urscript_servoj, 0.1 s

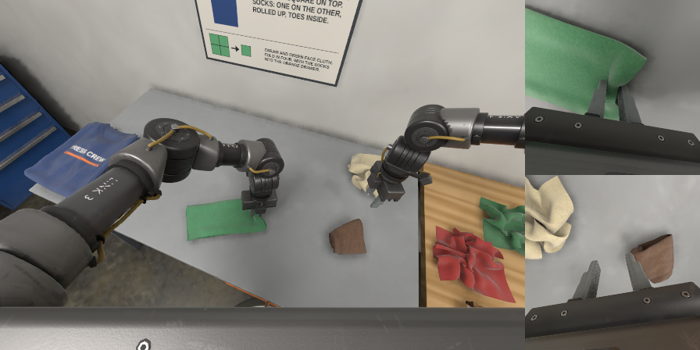R joints 89 46 -117 104 -63 -7 56, 473 -350 947, -1 0 -100, -100 0 1, 41. L joints 72 -7 -114 65 -70 -8 -5, 474 24 837, -2 13 -99, 17 -98 -13, 19. Torso joints 874. Base. Head 0 54. Camera 122 0 1560, 58 0 -81, 0 -100 0
servoj([1.5511, 0.8099, -2.0381, 1.8081, -1.1080, -0.1185, 0.9775]) # right
rq_move(161) # right
servoj([1.2497, -0.1247, -1.9966, 1.1330, -1.2213, -0.1446, -0.0869]) # left
rq_move(211) # left
set_torso([0.874])
set_base([0.000, 0.000, 0.0000])
set_head([0.0011, 0.9497])

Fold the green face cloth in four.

servoj([1.5512, 0.8087, -2.0381, 1.8062, -1.1084, -0.1175, 0.9772]) # right
servoj([1.2477, -0.1156, -1.9999, 1.1412, -1.2208, -0.1499, -0.0868]) # left
rq_move(218) # left
set_base([0.000, 0.000, 0.0003])
set_head([0.0021, 0.9490])
